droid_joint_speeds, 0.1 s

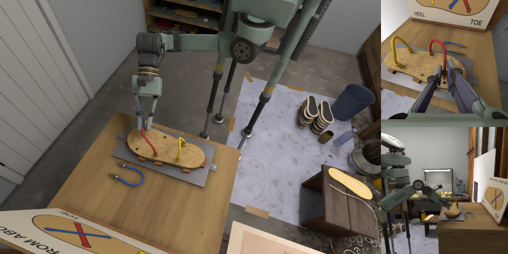R joints 92 70 -66 128 -93 70 0, 696 -125 918, 68 38 -63, 49 -87 0, 10. Torso joints 583. Camera 935 167 1438, -50 -27 -82, -54 84 5

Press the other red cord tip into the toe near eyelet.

[0.05, -0.05, -0.04, 0.02, -0.02, 0.00, -0.04, 1.00, -0.001]
